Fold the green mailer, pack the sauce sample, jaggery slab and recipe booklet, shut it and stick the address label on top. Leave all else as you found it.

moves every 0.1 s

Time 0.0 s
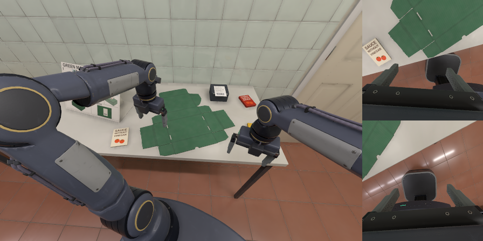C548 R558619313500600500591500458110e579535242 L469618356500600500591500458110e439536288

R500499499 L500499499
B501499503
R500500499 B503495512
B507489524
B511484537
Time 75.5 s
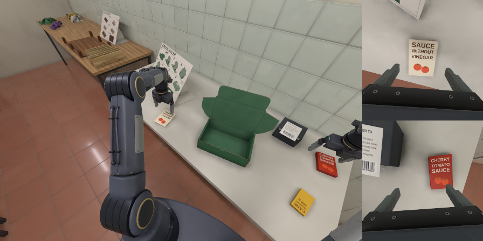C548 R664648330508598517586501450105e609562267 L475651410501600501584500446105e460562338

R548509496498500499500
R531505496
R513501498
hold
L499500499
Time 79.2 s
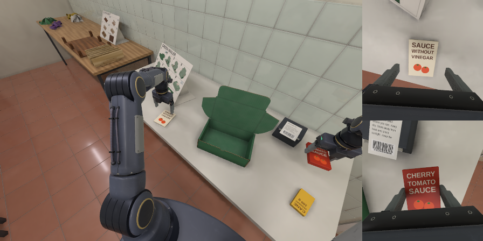C548 R645642327506599515589501454074e601552262 L475651410501600501584500446105e460562338

R447492501
R449493503500499500500
R448495507
R447497509
R448499512
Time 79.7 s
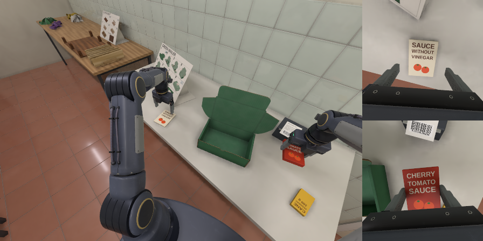C548 R619640331506599515589501455074e591544258 L475651410501600501584500446105e460562338

R447500514
R448501517500499500500
R450502519
R452503520500500499500
R452504522
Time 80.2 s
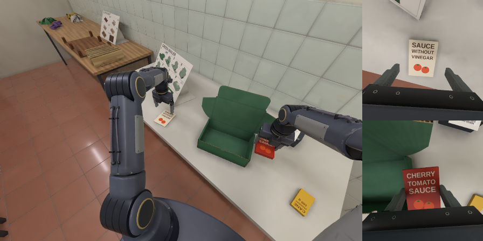C548 R593641341507599515590500455074e581543264 L475651410501600501584500446105e461562338

R452504525
R454506526501500500500
R456506527
R460506526
R475503517
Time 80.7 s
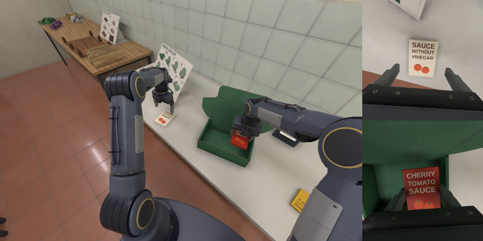C548 R571645355507599515589500455074e570547277 L475651410501600501584500446105e461562338

hold
R501499499
hold
R501499498500500499500
hold
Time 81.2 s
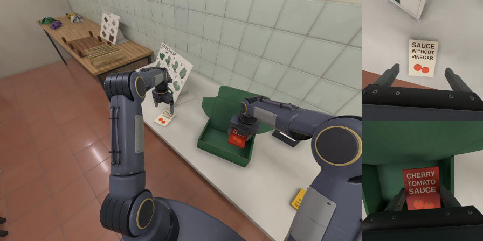C548 R570645355508599515589500455074e569548278 L475651410501600501584500446105e461562338

hold
L501498499
R500499499
hold
hold
R500517499500501500500
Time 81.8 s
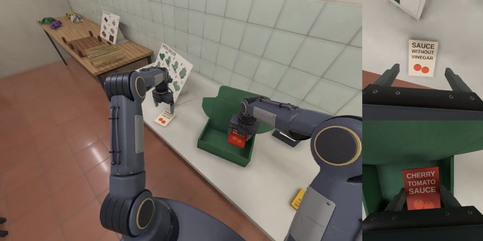C548 R570645355508599515589499455074e568548278 L475651410501600501584500446105e461562338

R500535500500502500500
R500546500
R500542499
R500532498
R500521498
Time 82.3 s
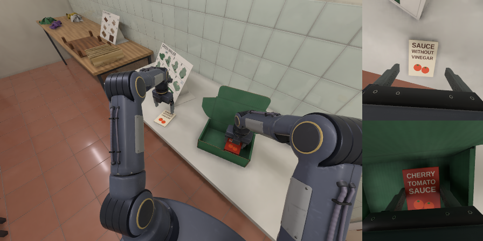C548 R570664355508599515589499454074e567555287 L475651410501600501584500446105e461562338

R500512499
R500507499
R501503499
hold
hold
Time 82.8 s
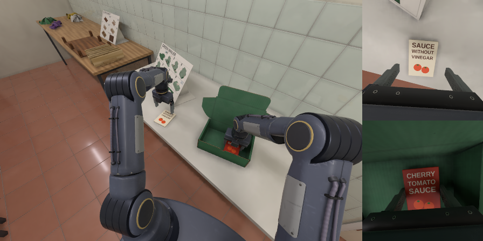C548 R570668355508599515589499454074e567557289 L475651410501600501584500446105e461562338

R500499499
hold
hold
hold
R501498498
hold
hold
hold
R500500499500500500514
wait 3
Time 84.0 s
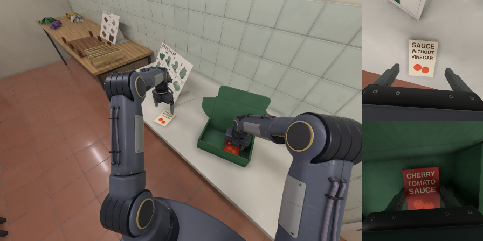C548 R570668355508599515589499454074e567557289 L475651410501600501584500446105e461562338

hold
hold
R501498499
R501490499
R500481499
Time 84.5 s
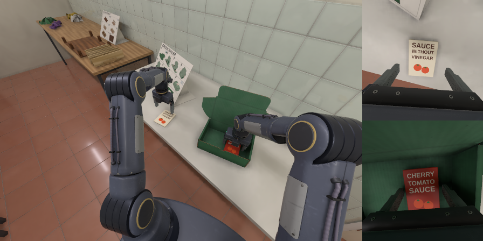C548 R570666355508599515589499454088e567556289 L475651410501600501584500446105e461562338

R499469497
R498460495
R498455495
R499456492500501501500
R507466480499505502500
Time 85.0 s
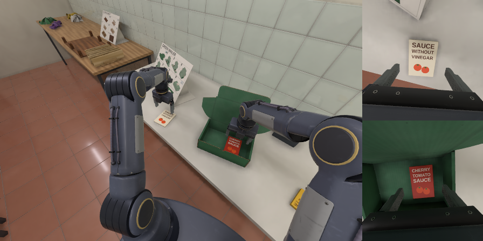C548 R570646353508599515588500453088e568548279 L475651410501600501584500446105e461562338

R515478466497509502500
R525489457496511502500
R531497455497510502500
R535502455497508502500
R535504457498507502500
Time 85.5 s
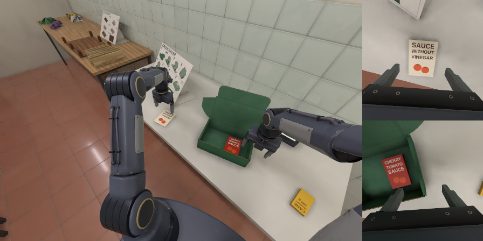C548 R583643332506599509579500439088e574540264 L475651410501600501584500446105e461562338

R535504458498507502500
R537505457497507502500
R538506458497507502500
R538507459498507502500
R538506461498507501500
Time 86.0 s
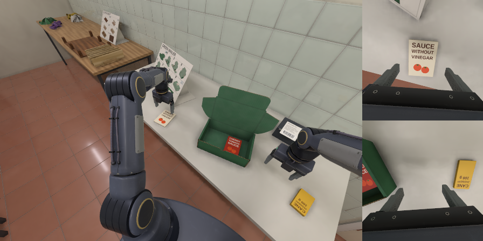C548 R602646311503600505571501430088e582538251 L475651410501600501584500446105e461562338

R537506462498506501500
R539507462497506502500
R540508462497507502500
R541508463498507501500
R538507466498506501500
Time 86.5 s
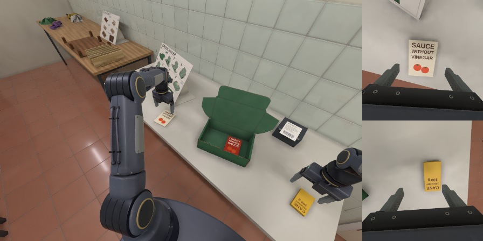C548 R622650292501600501562500422088e588539244 L475651410501600501584500446105e461562338

R525504478499504501500
hold
R500500499
hold
hold
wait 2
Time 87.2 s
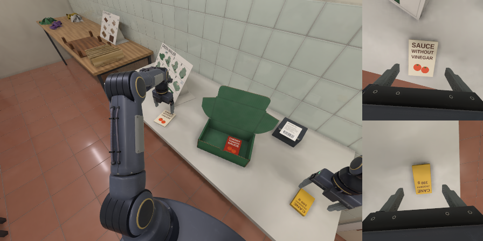C548 R627651288500600500561500420088e590539243 L475651410501600501584500446105e461562338

hold
hold
R499511499
R500523500
R500530500
R500528500500499500500
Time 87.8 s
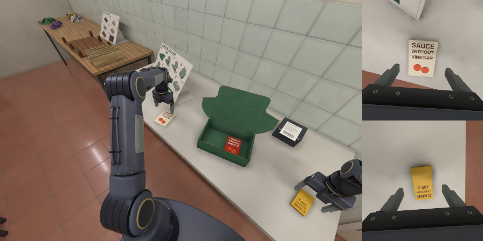C548 R627660289500600499561500420088e593542249 L475651410501600501584500446105e461562338

R500526499
R500522499
R500517499
R499512499
hold
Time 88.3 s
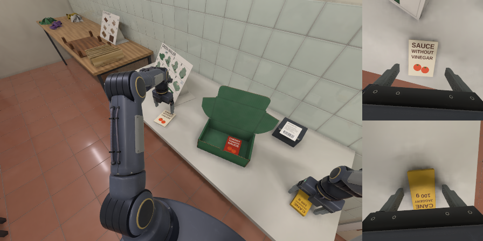C548 R627670289500600499561500421088e597546255 L475651410501600501584500446105e461562338

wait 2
R500500499
R500500499500500500460 L500499499500500500505
R500500499500500500460
R500499499500500500460
R500499499500500500460
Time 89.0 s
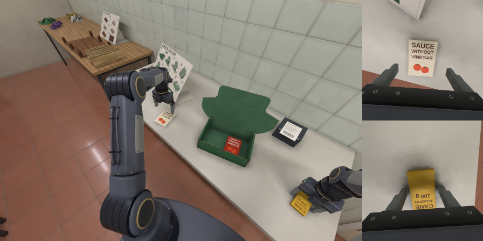C548 R627670288500600499561500421065e597547256 L475651410501600501584500446110e461562338

R500499500500500500460
R499499500500500499460
R499498500500500499490
R499493499500500500490 L499500499500499500500
R500485499500500500490 L498500499499499500500
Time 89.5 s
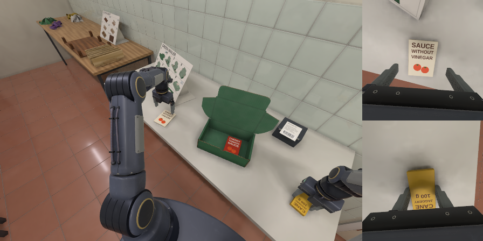C548 R626669288500600499561499421054e596546255 L475651410501600501584500446110e461562338

R500474499
R500467499 L499499499
R500476499
hold
hold
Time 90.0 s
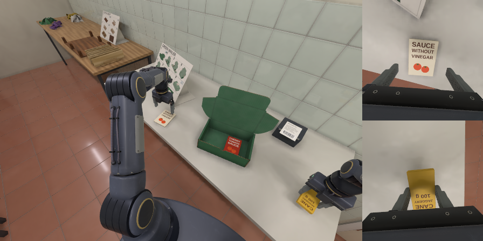C548 R627658289500600499561499421054e592542249 L475651410501600500584499446110e461562339

hold
hold
hold
L499511499
L499523499
L498530499
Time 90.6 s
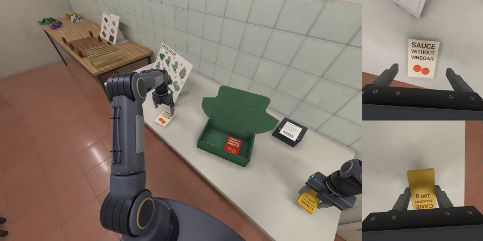C548 R627658289500600499561499421054e592542249 L475656410501600500584499446110e461564340

L499528500
L499526499
L500522499
L499516499
L500511499
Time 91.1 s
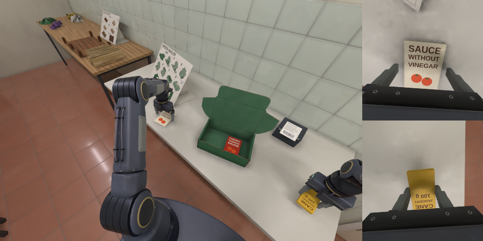C548 R627658288500600499561499421054e592542249 L474669410501600500584499446110e461570343

L500505499
hold
hold
L500500500500500500460
L500499500500500500460
L499499499500500500460
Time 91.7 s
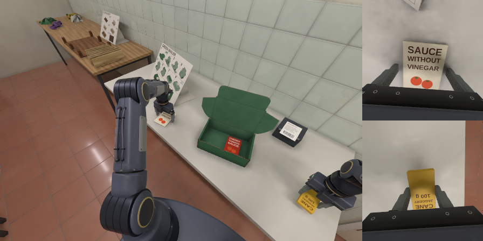C548 R627658288500600499561499421054e592542249 L474670410501600500584499446110e461571344

hold
L500500499500500500460
L500499499500500500490
R497498502 L500498499500500500490
R486491514500498500500 L500493499500500500490
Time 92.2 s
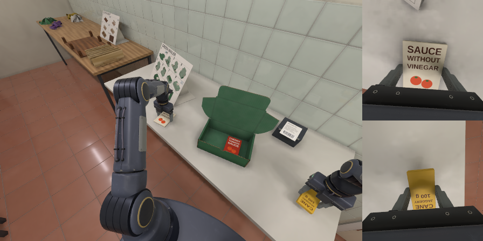C548 R626658289500600499561499421054e592542249 L474670410500600499584499446089e461570344

R473484528500496501500 L500485500
R465481535500495500500 L499473500
R463482536500495500500 L499467499
R463484535500495500500 L500475498
R463485536500495501500
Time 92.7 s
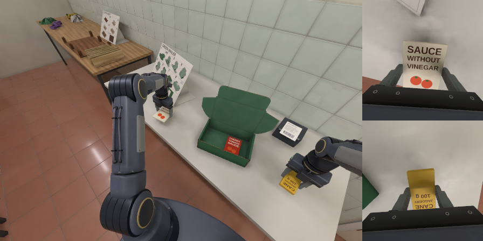C548 R611650305500600499567499426054e586540252 L474659410501600500584499446089e461565341

R462487537500494501500
R462488536500494501500
R461490536500494500500
R462492535500494500500
R461493535500494500500
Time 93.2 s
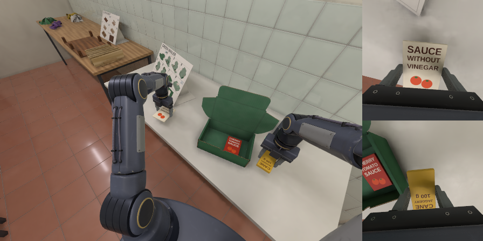C548 R591645324500600498575499433054e579541262 L475659410500600499584499446089e461565340

R459494536501494500500
R461497535501494500500
R460498536501493500500
R461499536500493500500
R460500537501493500500
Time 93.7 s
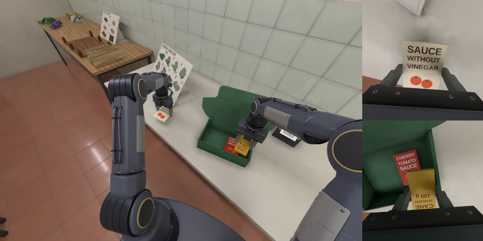C548 R571643344500600498582499442054e570546276 L475659410501600499584499446089e461565340

R462502535501493500500
R462503535501493500500 L500498499
R461503536501493500500
R464504534501494500500
R477503522
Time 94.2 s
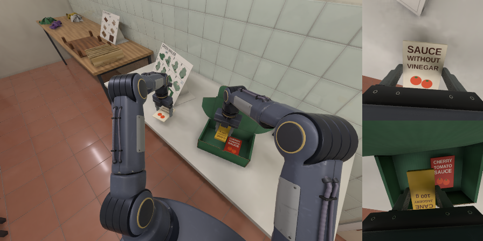C548 R551645362501600499588499453054e560557291 L474659409501600499584499446089e461565340

R492501507501499501500
hold
hold
hold
hold
R501498499 L500499499
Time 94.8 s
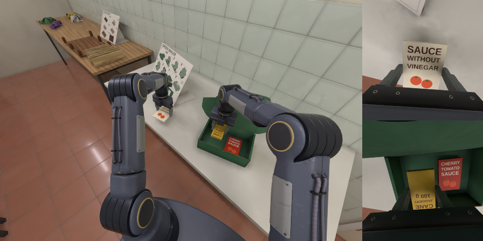C548 R549646364500600500588500453054e559558292 L475659409501600499584499446089e461565340

R502498499
hold
hold
hold
R501517500
R502535501
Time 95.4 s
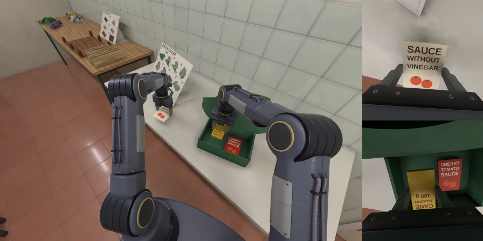C548 R549647365500600500588500453054e559559293 L474659410501600499584499446089e461565340

R502545500
R501542499
R500532498
R500521499
R500512499
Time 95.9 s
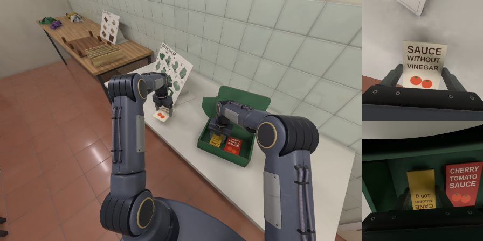C548 R550667365500600499588500453054e559567299 L474659409501600499584499446089e461565340

R500508499
hold
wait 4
R500499498
hold
hold
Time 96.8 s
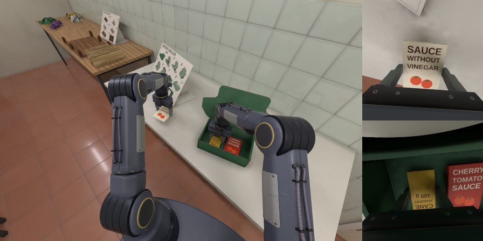C548 R550669365500600500588500453054e559568299 L474659410501600499584499446089e461565340

hold
R500499499500499500514
hold
hold
hold
hold
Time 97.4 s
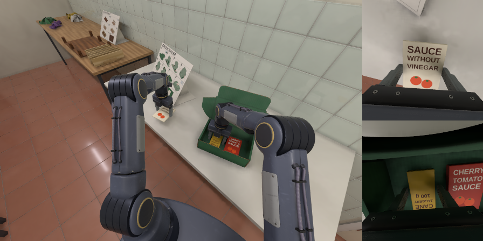C548 R549669365500600499589500454068e559568299 L474659410501600499584499446089e461565340

hold
R501495499 L509493493
R501486499 L524484481
R500474497 L536477472500499500500
R499462496 L540477468499499500500
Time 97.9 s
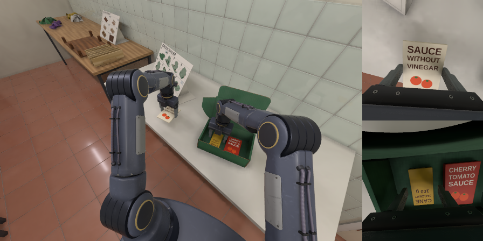C548 R549662365500600500589500454068e559566298 L484653402501600500585499447089e463559336

R498455495 L542480468498499500500
R498452495 L542483467
R503458488501501500500 L543485467499499500500
R513464477502501500500 L545487465
R523474466503500500500 L545490465500498500500
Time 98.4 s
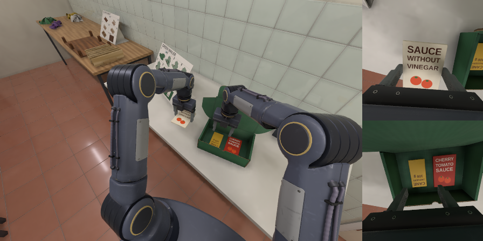C548 R552641358500600502588501453068e561554287 L506645385500600498586499449089e470551327

R528482460 L544493466
R530488458 L544495468
R532491458 L545496469499499500500
R532491457 L547498470
R530492458500499500500 L547500471500498500500
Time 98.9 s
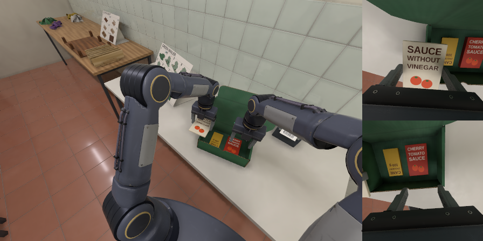C548 R567636337500600503589502454068e570541268 L529644370500600497587499451089e480548321

R530492458 L547501473
R531493457499499499500 L549501474501499499500
R531492456 L550502477501499499500
R531493457498499500500 L550502479501498500500
R530492458 L550502482
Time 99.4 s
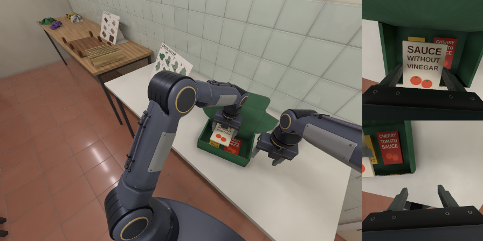C548 R583632315500600502590501456068e578536248 L555645358500600499589500453089e495551318

R531492457 L553502484501499500500
R530492457499499500500 L541502488501499499500
R529493458498499500500 L520501494
R529492458
R529492459
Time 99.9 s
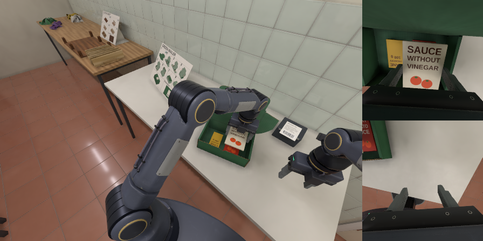C548 R599628294500600501590501457068e581535227 L568646355500600500589499454089e506557317

R522493467499499500500
R511496483
R502499496499500499500
hold
R498499500
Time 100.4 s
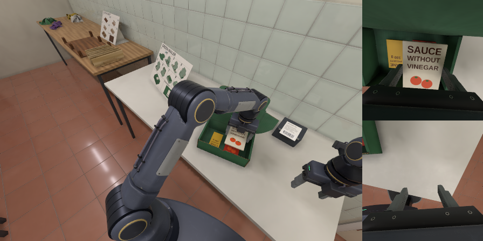C548 R603627288500600500590500457068e581535220 L568646355500600500589499454089e506557317

hold
hold
hold
R498499501 L498499500
hold
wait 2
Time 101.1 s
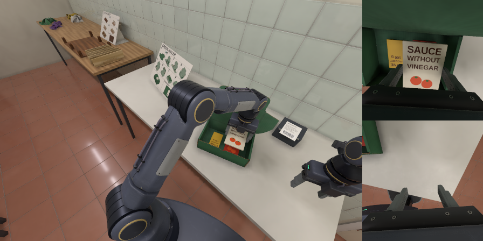C548 R603627288500600500590500457068e581535220 L568646355501600500589499454089e506557317

L500512501
L500526503
L500534503500499501500
L499533502
L499526500
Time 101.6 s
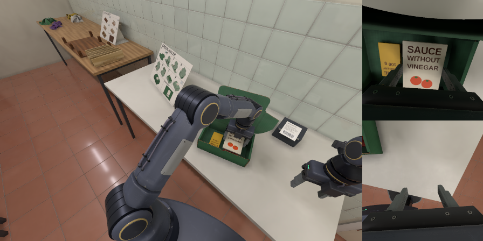C548 R603627288500600500590500457068e581535220 L568660356499600499589500455089e510562319

L498519499
L499512499
L499508500
hold
hold
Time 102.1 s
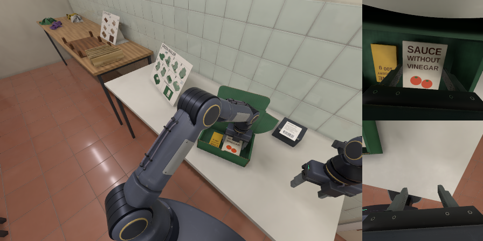C548 R603627288500600500590500457068e581535220 L568665356500600500589500455089e511565321

hold
R498499500500500500482 L499500499500500500514
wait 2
R499500499
L499499500
R499499499
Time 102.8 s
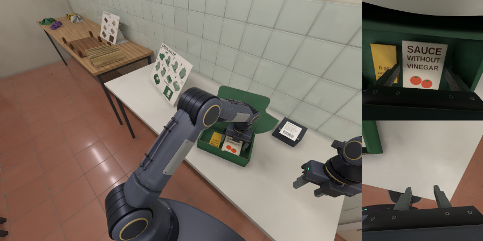C548 R603627288500600500590500457050e581535221 L568665356500600500589500455103e512565321

R500498508502494501500 L499494500
R502496525506484502500 L499486499
R503495537509477503500 L499476499
R504494542510474504500 L498469497
R504494541510474504500 L497464496
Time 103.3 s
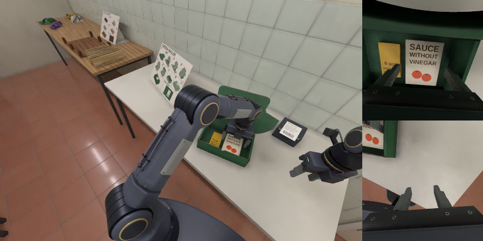C548 R604626301495599509599507484050e582535228 L568657356500600500589500455103e509561319

R504494542511474503500 L497463495
R503494541511474503500 L490462497500504499500
R503494541511474504500 L478458499499512498500
R503494542511474504500 L467454503498518497500
R503495542511474503500 L464454506498521497500
